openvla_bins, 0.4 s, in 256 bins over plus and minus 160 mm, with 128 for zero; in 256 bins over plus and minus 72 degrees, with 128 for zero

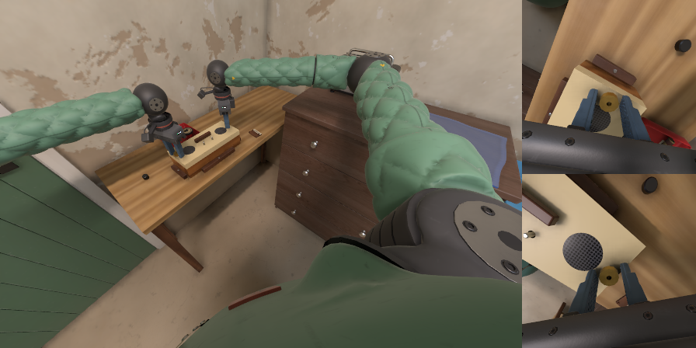R -157 -234 800, -1 65 76, -22 -74 64, 33. L -323 -81 666, -1 66 75, -93 -28 24, 33. Base. Head -28 49. Camera 549, 0 -65 -76

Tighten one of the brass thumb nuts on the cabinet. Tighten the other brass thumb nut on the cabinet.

128 128 128 128 74 66 77 128 128 128 129 74 66 77 128 128 128 128 128
